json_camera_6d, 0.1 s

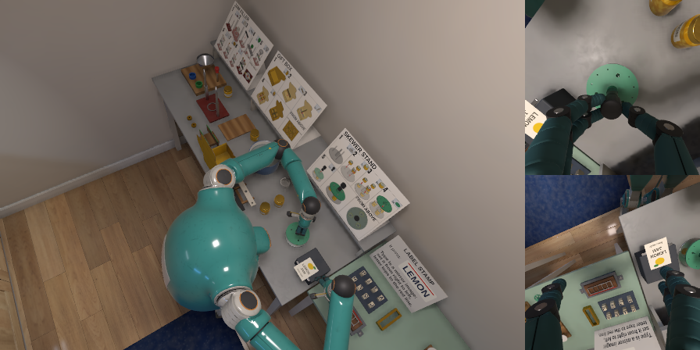R 237 462 1195, -7 48 87, -21 -86 46, 126, tips 0 -75 146, 12 74 147, -12 74 147. L 176 241 1464, -8 51 86, 23 -83 51, 19, tips 0 19 145, 12 -17 146, -12 -18 146. Base. Camera 2280, 7 -49 -87
{"right": {"position": [0.237, 0.462, 1.195], "rotation": [-0.975, 0.155, -0.162, -0.214, -0.861, 0.462], "gripper": 0.126, "thumb": [0.000, -0.075, 0.146], "index": [0.012, 0.074, 0.147], "middle": [-0.012, 0.074, 0.147]}, "left": {"position": [0.176, 0.241, 1.464], "rotation": [-0.969, -0.240, 0.054, 0.234, -0.829, 0.509], "gripper": 0.019, "thumb": [0.000, 0.019, 0.145], "index": [0.012, -0.017, 0.146], "middle": [-0.012, -0.018, 0.146]}, "base": [0.000, 0.000, 0.000]}

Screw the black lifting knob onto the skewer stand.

{"right": {"position": [0.237, 0.462, 1.195], "rotation": [-0.975, 0.155, -0.162, -0.214, -0.861, 0.462], "gripper": 0.126, "thumb": [0.000, -0.075, 0.146], "index": [0.012, 0.074, 0.147], "middle": [-0.012, 0.074, 0.147]}, "left": {"position": [0.176, 0.243, 1.468], "rotation": [-0.969, -0.240, 0.053, 0.233, -0.829, 0.509], "gripper": 0.004, "thumb": [0.000, -0.005, 0.134], "index": [0.012, 0.002, 0.139], "middle": [-0.012, 0.001, 0.138]}, "base": [0.000, 0.000, 0.000]}
